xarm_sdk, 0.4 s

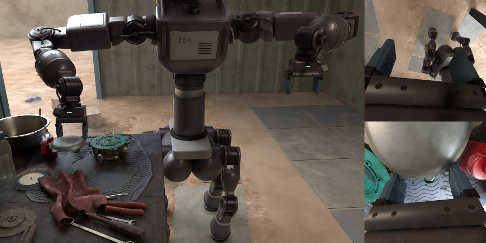R 533 -460 826, 27 0 -96, 0 -100 0, 74. L 553 337 986, 0 0 -100, 0 -100 0, 94. Camera 1677 -164 1341, -92 7 -38, 8 100 0
right.set_servo_cartesian([533.4, -460.4, 825.9, 179.8, -15.4, 0.0])
right.set_gripper_position(673)
left.set_servo_cartesian([553.0, 337.0, 985.7, 180.0, 0.0, 0.0])
left.set_gripper_position(850)

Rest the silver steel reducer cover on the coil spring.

right.set_servo_cartesian([531.0, -453.7, 834.8, 179.8, -15.5, 0.0])
right.set_gripper_position(582)
